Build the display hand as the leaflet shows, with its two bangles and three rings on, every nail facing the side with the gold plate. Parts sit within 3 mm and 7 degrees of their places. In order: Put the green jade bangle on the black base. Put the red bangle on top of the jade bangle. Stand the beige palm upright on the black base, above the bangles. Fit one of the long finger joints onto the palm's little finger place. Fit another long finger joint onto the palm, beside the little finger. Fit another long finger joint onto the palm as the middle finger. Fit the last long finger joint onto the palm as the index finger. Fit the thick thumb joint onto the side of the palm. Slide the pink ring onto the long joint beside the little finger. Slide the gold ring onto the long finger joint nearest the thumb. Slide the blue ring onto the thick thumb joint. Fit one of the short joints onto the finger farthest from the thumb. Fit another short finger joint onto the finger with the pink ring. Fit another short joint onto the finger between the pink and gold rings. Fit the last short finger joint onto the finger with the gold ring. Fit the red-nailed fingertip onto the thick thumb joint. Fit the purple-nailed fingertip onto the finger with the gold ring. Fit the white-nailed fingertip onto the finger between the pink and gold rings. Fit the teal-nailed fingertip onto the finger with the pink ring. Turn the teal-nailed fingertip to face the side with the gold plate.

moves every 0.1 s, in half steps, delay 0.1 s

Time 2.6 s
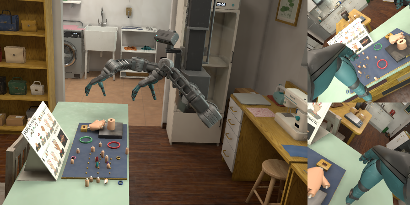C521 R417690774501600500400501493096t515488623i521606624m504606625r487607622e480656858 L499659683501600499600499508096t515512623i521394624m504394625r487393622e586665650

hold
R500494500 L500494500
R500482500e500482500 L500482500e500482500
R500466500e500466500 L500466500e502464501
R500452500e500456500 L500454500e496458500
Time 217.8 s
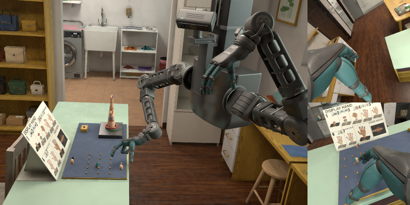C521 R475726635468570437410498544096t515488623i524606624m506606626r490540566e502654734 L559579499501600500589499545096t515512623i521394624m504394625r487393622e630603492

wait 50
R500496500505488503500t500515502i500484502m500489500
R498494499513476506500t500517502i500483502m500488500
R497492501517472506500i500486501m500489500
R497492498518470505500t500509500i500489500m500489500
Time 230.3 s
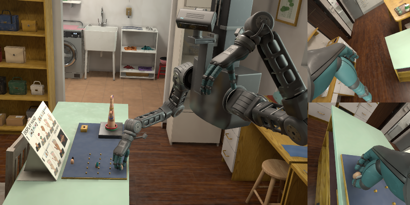C521 R475739634497600495449494414022t515529624i523566625m506566625r490540565e546685726 L559579499501600500589500545096t515512623i521394624m504394625r487393622e630603492

Rt500502500i500496500m500495500
Rt500503500i500496500m500495500
Rt500503500i500496500
Rt500503500
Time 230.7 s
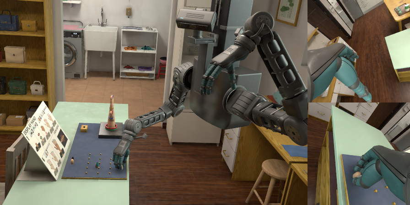C521 R475739634497600495449494414014t515532624i523561625m506561625r490540566e546685726 L559579499501600500589500545096t515512623i521394624m504394625r487393622e630603492

Rt500502499i500500499m500499499r500500499
Rt500504498i500499499m500498498r500500497
Rm500498499
R500498500t500505499i500498500m500496499r500500497
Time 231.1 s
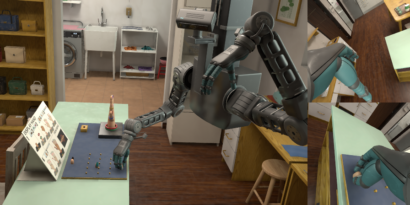C521 R475739634497600495449494414012t516533623i524560624m506560625r490540564e546685726 L559579499501600500589499545096t515512623i521394624m504394625r487393622e630603492

R500486500t500506499i499497500r500500497
R498470503r500500497
R495450516500508500500r500500497
R487434532500516500500t500506498i500497499m500495498r500501497e512492515
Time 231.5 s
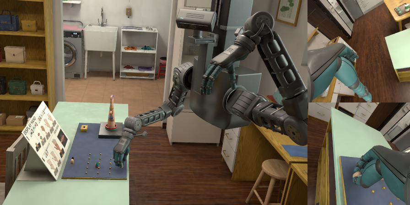C521 R474732635497600495447494415011t516533624i523559625m506560625r490540560e545684727 L559579499501600500589500545096t515512623i521394624m504394625r487393622e630603492

R476424553500522500500e513486520
R462420571500526500500t500507498r500501498e509480527
R453424582500528500500t500508498r500501498e505478527
R449430584501530498500t500509498i499497499m499495498e503482521
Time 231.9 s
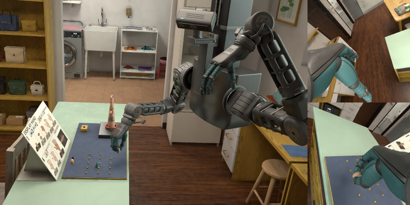C521 R467716649496600495433494426011t516533624i524559625m507560625r490542557e548681733 L559579499501600500589500545096t515512623i521394624m504394625r487393622e630603492

R447434584501532498500t500510498i499496499r500501499
R445434586502532501500m500494498
R446436589502534501500m500494498
R448438590500536500500t500509497
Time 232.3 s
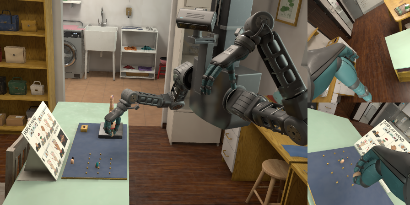C521 R455701668495600497417494445011t515534624i523559625m506560625r490543556e547678736 L559579499501600500589500545096t515512623i521394624m504394625r487393622e630603492

R451438592500540500500t500507497m500495498
R456436595500542500500t500506498i500497499m500496499
R467434597502544501500
R476434598502546501500t500508498m499495498
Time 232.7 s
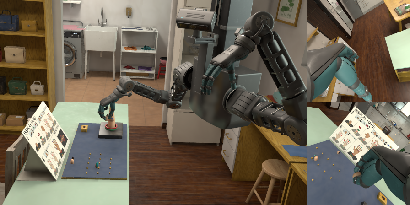C521 R446687689494600498404494473011t515533624i524558625m506560626r490543556e545677736 L559579499501600500589500545096t515512623i521394624m504394625r487393622e630603492

R487432599500548500500t500509498i499497499
R501432600501550498500i499496499
R512434600503550499500m500495498
R518438602502550501500t500507498
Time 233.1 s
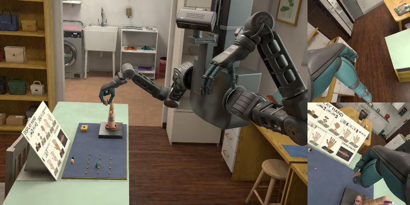C521 R445673711494600500401494509010t515533624i523558625m506559625r490543556e543675737 L559579499500600500589500545096t515512623i521394624m504394625r487393622e630603492

R520448607500548500500t500506498i500497499m500496498
R516462609501544498500t499505499i500498499
R507492601503538499500m500497499r500500501
R499524587503530499500
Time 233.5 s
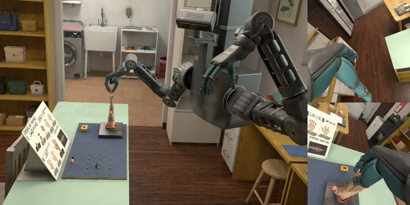C521 R448665733494600501409494541011t515533624i524558625m506559625r490543556e543675738 L559579499500600500589500545096t515512623i521394624m504394625r487393622e630603492

R499542554501520498500r500499502e523506498
R499540523500512500500t500505499i499499500
R500526504t500504499r500499502
Rt500503499m500498499
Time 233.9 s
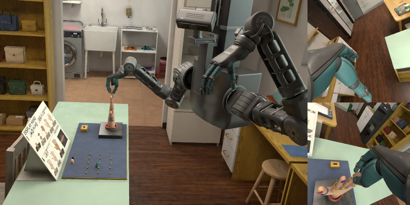C521 R448672741495600502414495550011t515533625i523559625m506560626r490542559e547676737 L559579499501600500589499545096t515512623i521394624m504394625r487393622e630603492

R498500499503500499500i500499500r500500502
Rt500502499
R500500500r500499502
Rt500504499
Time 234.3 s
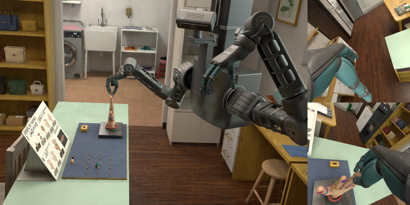C521 R448672741495600503414494550012t515532624i524558625m506560625r490541561e547676737 L559579499501600500589500545096t515512623i521394624m504394625r487393622e630603492

R500502500497500501500t500506499i500499499m500497499
R499502502t501507499i500498499r500501499
R499504502497500501500m500496499r500501498
R500506500t500505498r500501498
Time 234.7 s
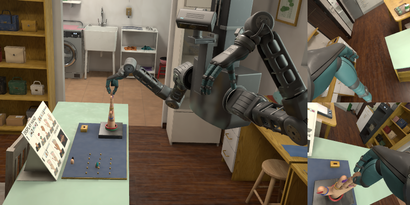C521 R448673741495600501414495550011t515533625i524559625m506560626r490541560e547676737 L559579499501600500589500545096t515512623i521394624m504394625r487393622e630603492

R500508500t500504499m500497499
R500510500t500503499i499499500
R500512500t500503499r500500501
R500512500
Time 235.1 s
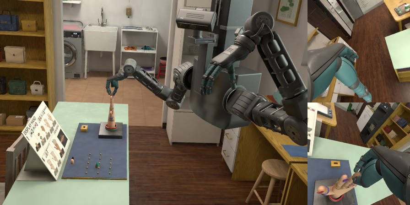C521 R448675741495600501414495550012t515532624i523559625m506559626r490542560e548677736 L559579499501600500589499545096t515512623i521394624m504394625r487393622e630603492

R500510500t500503499m500498499
R500508500r500499501
Rt500504499i500498499m500497499
Rt500506499r500500499
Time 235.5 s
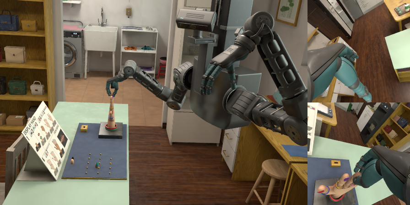C521 R448677741494600501414495550011t515533624i524558625m506559626r490541560e549678736 L559579499501600500589500545096t515512623i521394624m504394625r487393622e630603492

Rt500507498i500498499
Rr500501498
Rt500505499
Rt500501500i500499500m500499500r500500501
Rt500499500i500501500m500501500
Rt500497500i500503500m500503500
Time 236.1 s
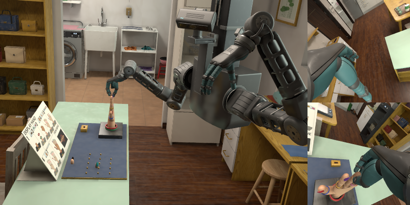C521 R448677741495600501414495550012t515532624i524559625m506559626r490542560e549678736 L559579499501600500589500545096t515512623i521394624m504394625r487393622e630603492

Rt500495500i500506500m500505500
Rt500491500i500509501m500510500r500499503
Rt500494500m500508500r500499504
Rt500497500r500499504
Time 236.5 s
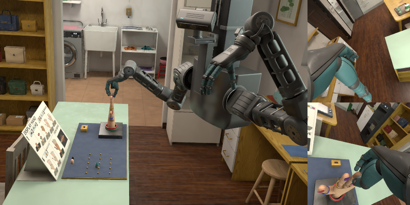C521 R448677741495600501414495550027t515525624i524566625m506568626r490541562e549678736 L559579499501600500589499545096t515512623i521394624m504394625r487393622e630603492

Ri500502500m500501500
Rr500500502
R500498500r500500501
R500486500
R501472498
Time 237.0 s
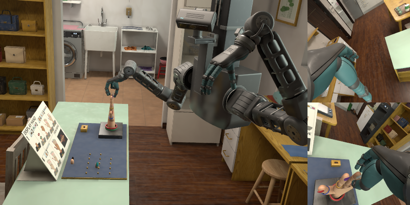C521 R448677741495600501414495550031t515524624i524569626m506570626r490540566e548678736 L559579499501600500589499545096t515512623i521394624m504394625r487393622e630603492

R498454485500496500500
R496444465500492500500
R490458430501490498500e462478516
R484484398501486498500e462482511
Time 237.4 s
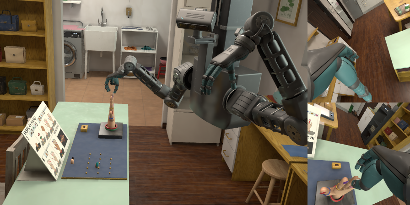C521 R447666733495600501411495546031t515524624i524569626m506570626r490540566e541674738 L559579499501600500589499545096t515512623i521394624m504394625r487393622e630603492

R479512383500484500500e467490503
R478530382500482500500
R478542385500482500500
R479552387497480501500
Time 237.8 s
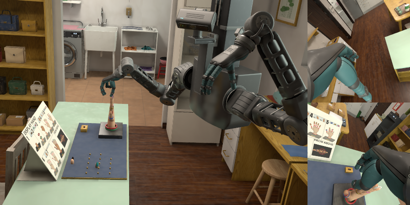C521 R443670711495600502407495536031t515524624i524569626m506570626r490540566e534672738 L559579499501600500589499545096t515512623i521394624m504394625r487393622e630603492

R483556388497478501500
R487560390500478500500
R490564392500480500500
R495566395499480502500
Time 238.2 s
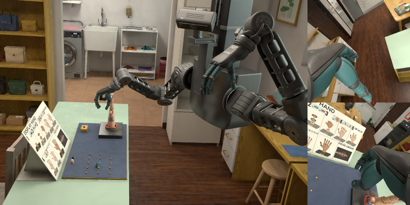C521 R440684684495600501402495519031t515524624i524569626m506570626r490540566e528673735 L559579499501600500589499545096t515512623i521394624m504394625r487393622e630603492

R501568394499480502500e477514476
R504572396498480499500
R507574400498480499500
R509576399499480502500
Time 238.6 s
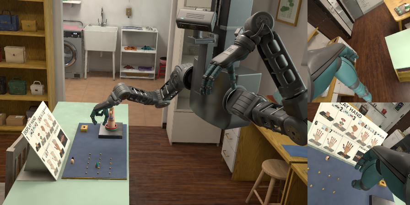C521 R440698664495600500400495506031t515524624i524569626m506570626r490540566e524678728 L559579499501600500589499545096t515512623i521394624m504394625r487393622e630603492

R510578402499482502500
R508582408500484500500
R506584419500486500500
R505582432500488500500
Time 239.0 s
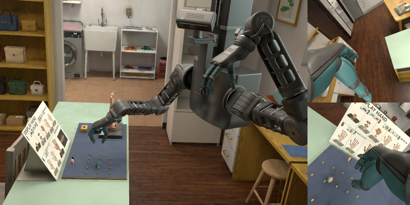C521 R442717641495600500400495492031t515524624i524569626m506570626r490540566e522685717 L559579499501600500589499545096t515512623i521394624m504394625r487393622e630603492

R503568454499490502500
R499548478497494501500
R499526494
R500508500500500500500
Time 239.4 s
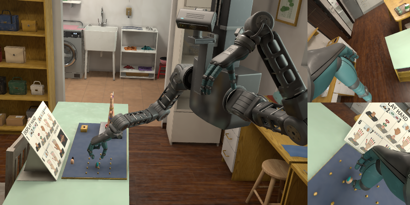C521 R443728635495600499401495488031t515524624i524569626m506570626r490540566e524688712 L559579499501600500589499545096t515512623i521394624m504394625r487393622e630603492

hold
hold
R499514502500502500500
R499528502
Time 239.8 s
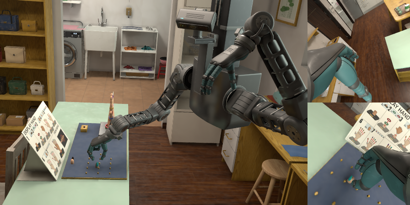C521 R443729635495600499401495488031t515524624i524569626m506570626r490540566e524688712 L559579499501600500589499545096t515512623i521394624m504394625r487393622e630603492

R500536500500502500500
R500538500
R500532500
R500520500
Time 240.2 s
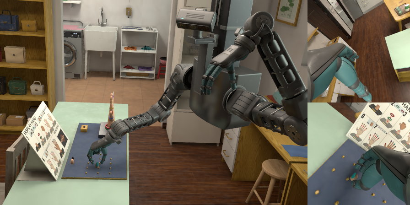C521 R443737635495600500401495489031t515524624i524569626m506570626r490540566e526689711 L559579499501600500589499545096t515512623i521394624m504394625r487393622e630603492

R500510500
hold
hold
hold
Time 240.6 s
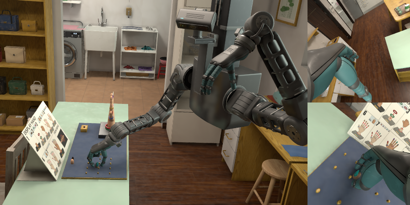C521 R443739635495600500401495489031t515524624i524569626m506570626r490540566e526689711 L559579499501600500589500545096t515512623i521394624m504394625r487393622e630603492

Rt500511500i500494500m500494500
hold
Rt500505500i500494500m500494500
Rt500503500i500494500m500494500
Rt500503499i500497499m500497499
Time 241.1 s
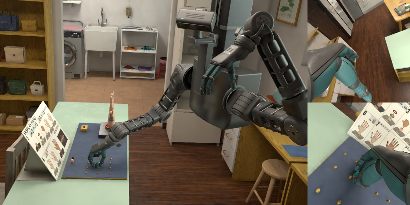C521 R443738635495600500401495489016t515533625i524563626m506563626r490540566e526689711 L559579499501600500589499545096t515512623i521394624m504394625r487393622e630603492

Rt500500499
R500492500t500504499i499497499m500497499
R500478500t501508498i499495499m500495498r500500497e491492506
R500458512t501511497i499494499m500494498
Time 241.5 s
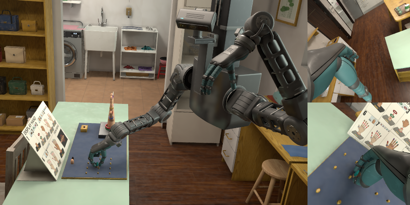C521 R443737635495600500401495489011t515534624i524560625m506560625r490540566e525689711 L559579499501600500589499545096t515512623i521394624m504394625r487393622e630603492

R501434529500496500500t501511497r500500497
R504420550498494499500t500510497r500500497
R503412570498492499500t500508498m500496499
R504410588498492499500t500507498i499496499m500497499r500500497
